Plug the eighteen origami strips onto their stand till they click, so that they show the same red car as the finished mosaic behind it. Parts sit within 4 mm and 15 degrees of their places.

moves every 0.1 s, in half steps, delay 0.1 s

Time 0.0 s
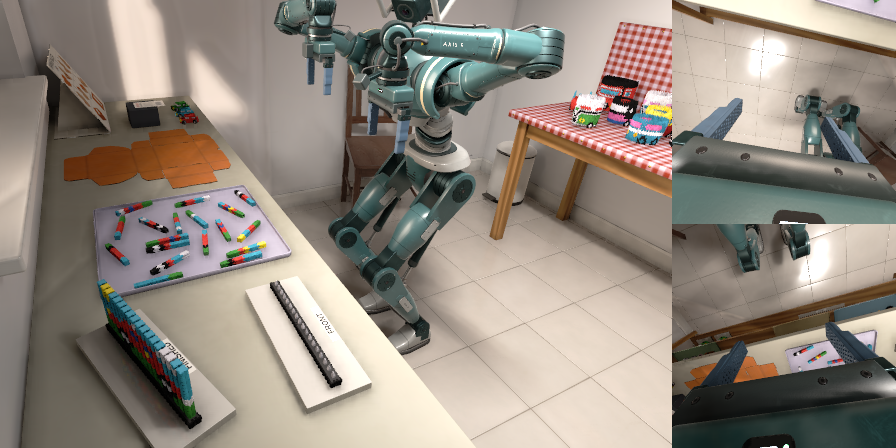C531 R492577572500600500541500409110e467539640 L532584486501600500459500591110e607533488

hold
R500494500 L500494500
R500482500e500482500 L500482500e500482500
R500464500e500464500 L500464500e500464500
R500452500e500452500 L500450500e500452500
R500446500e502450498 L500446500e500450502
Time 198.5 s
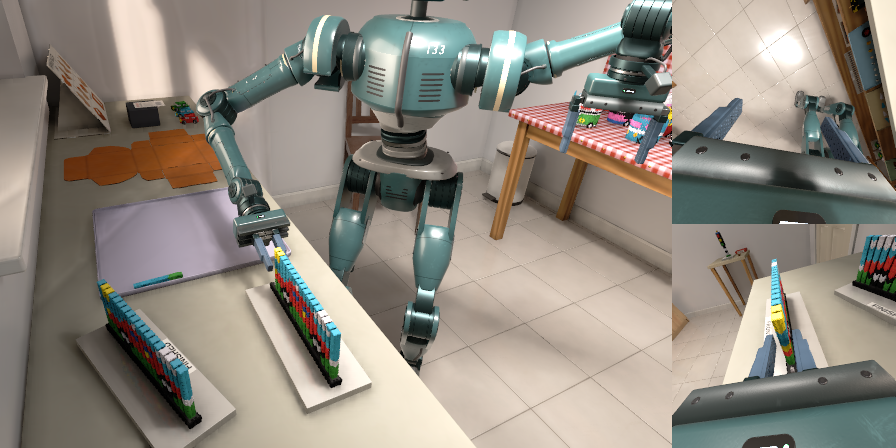C531 R478630430543532415411500454024e426585541 L618565430500600501405500531110e667514486

R482480541504500498500
R475474557518506493500
R472474565535512486500e471430544
R471482556547518481500e474426529
R465490544557524479495
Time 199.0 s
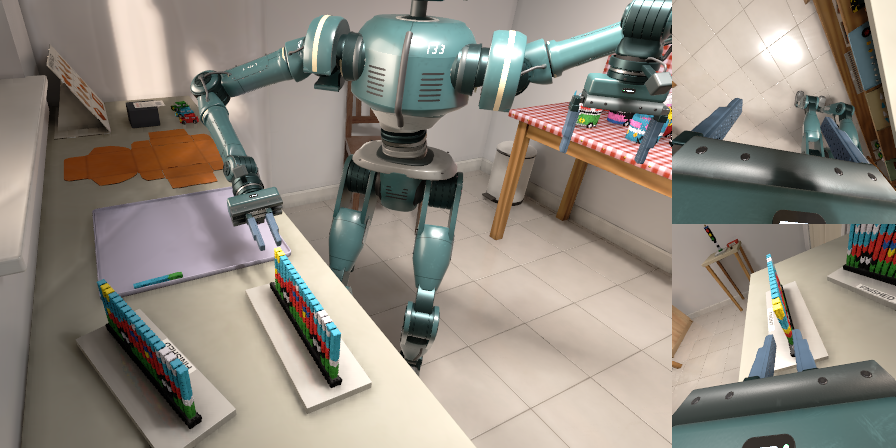C531 R471624444540546421408516463024e420571551 L618565430500600500405500531110e667513486

R458496530559530479500
R453500523557532481500
R439504515557534483500
R430508506555536487500
R424512500551538489500
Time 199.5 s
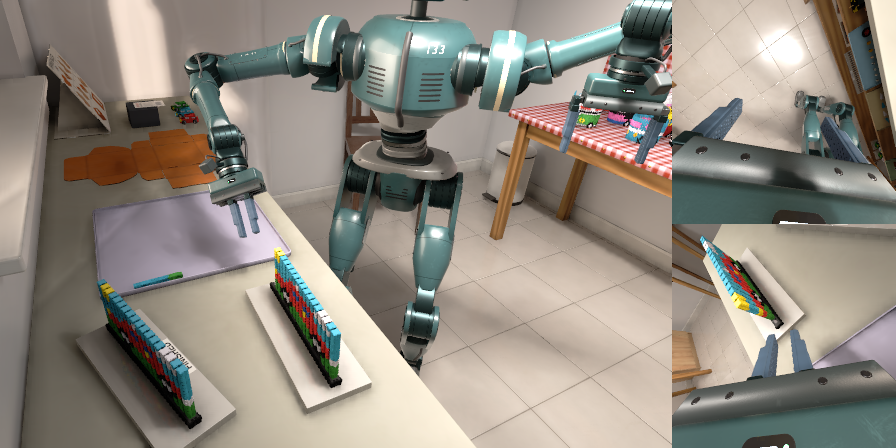C531 R457624449529577443408540507019e418564550 L618565430500600501405500531110e667514486

R416516493548540493500
R411520487546542497500
R409522483544542498500
R407524479542542502500
R407526477540542504500e517506419
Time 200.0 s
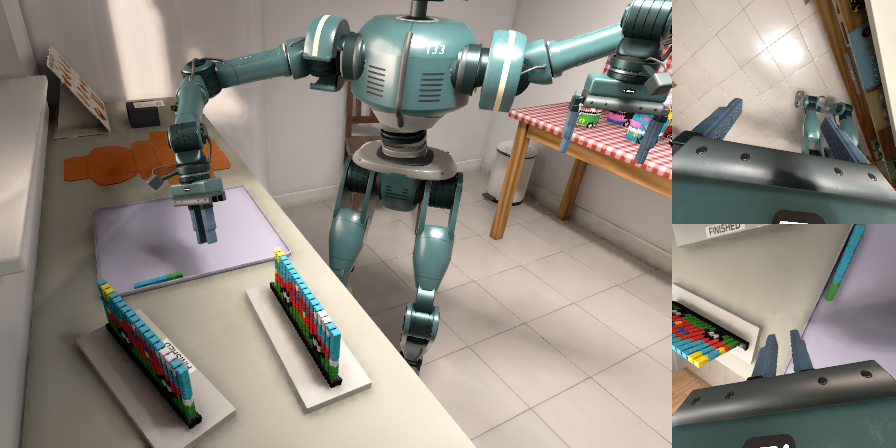C531 R434629446515594471422530555019e420566536 L618565430500600500405500531110e667514486

R407530475540544508500e523502411
R409532475537544510500
R419536475531538512500
R427540476523532511500
R447542483514518509500
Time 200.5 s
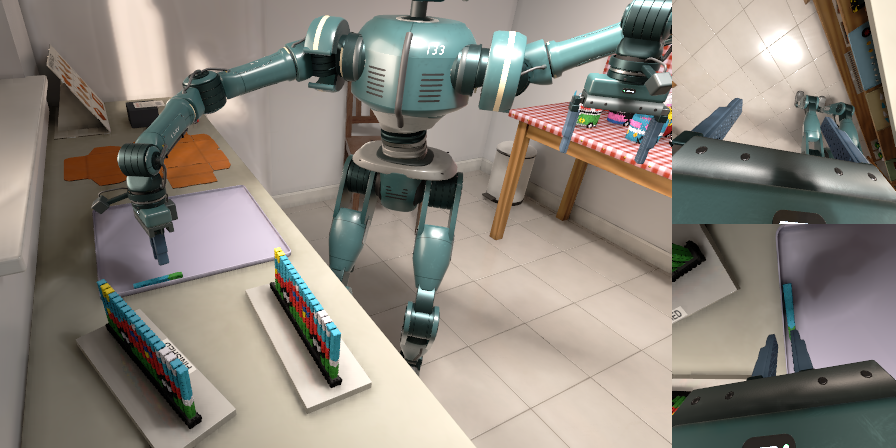C531 R413637440504600496444506583019e426567517 L618565430500600500405500531110e667514486

R465540488506508506500
R482526495
R492512498
hold
hold
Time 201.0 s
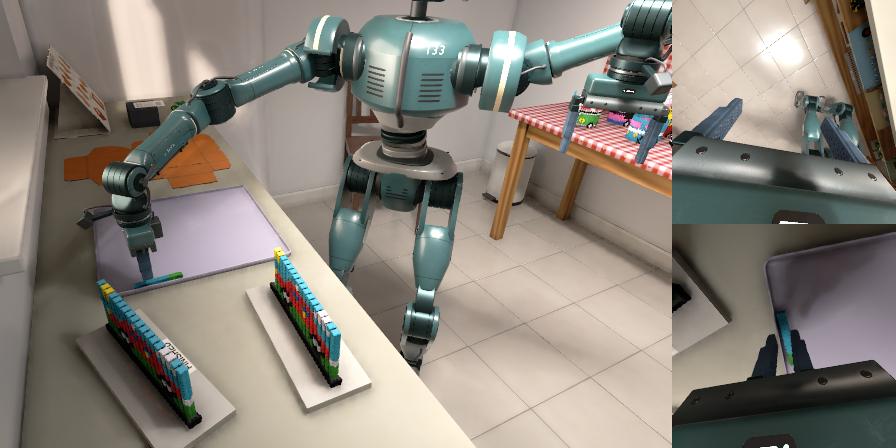C531 R407643438500600500449500586019e433570506 L618565430500600500405500531110e667514486

R500500500
hold
hold
R498520500
R494538500
R496536500
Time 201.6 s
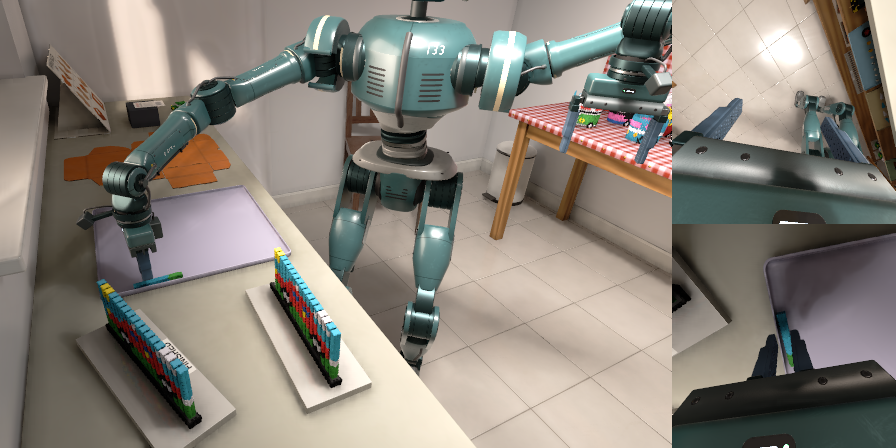C531 R407646438500600500449500586019e435572504 L618565430500600501405500531110e667514486

R498518500
R496508506
R493508512
R489508515
R489508519
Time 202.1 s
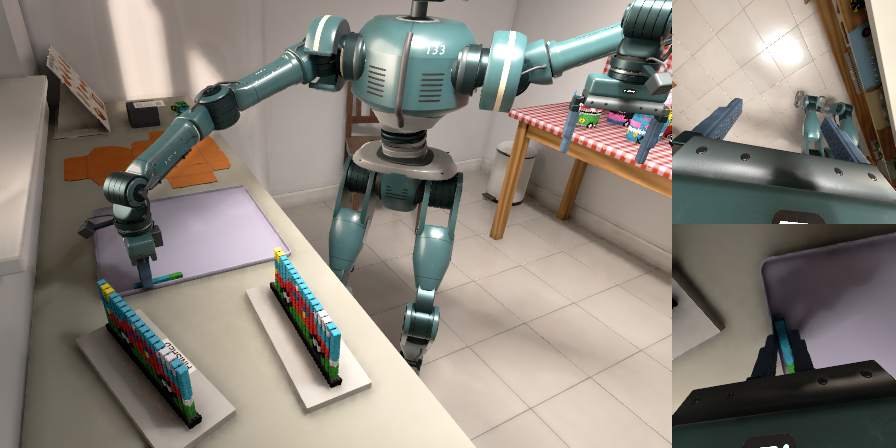C531 R406649438500600499449501586021e435572505 L618565430500600501405500531110e667514486

R491510516
R493514514
R493516512
R493516512
hold
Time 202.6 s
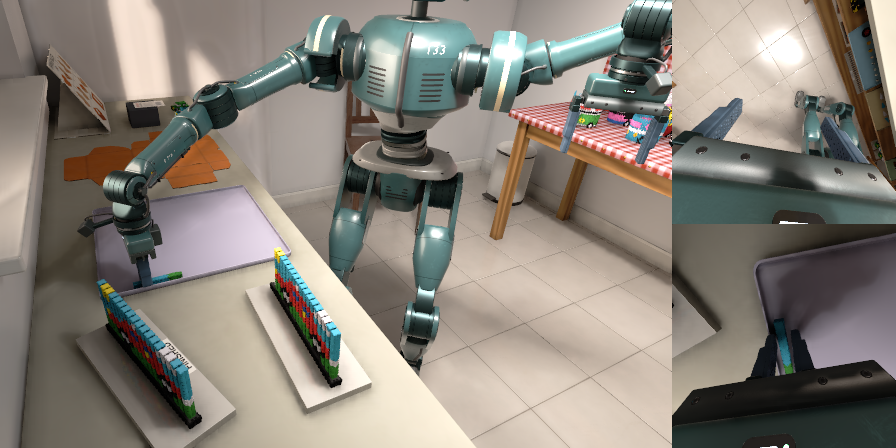C531 R405649439501600498449502586021e434572506 L619565430500600500405500531110e667514486

R493516512
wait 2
R496502506
R498488502
R500480502
R504476498
